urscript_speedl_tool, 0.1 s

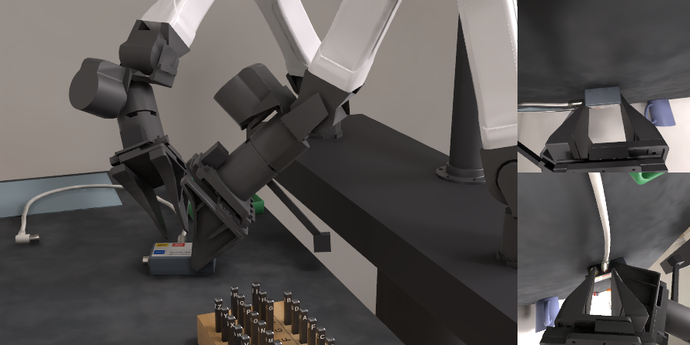R -114 379 1001, 26 71 -66, 93 -37 -3, 26. L -74 393 941, -75 66 0, 0 -1 -100, 50. Camera 413, 0 29 96, 100 1 0

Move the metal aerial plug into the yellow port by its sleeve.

speedl(in_tool([0.032, 0.003, 0.028, 0.00, 0.00, 0.00]), a=5) # right
rq_move(167) # right
speedl(in_tool([0.000, 0.000, 0.000, 0.00, 0.00, 0.00]), a=5) # left
rq_move(121) # left
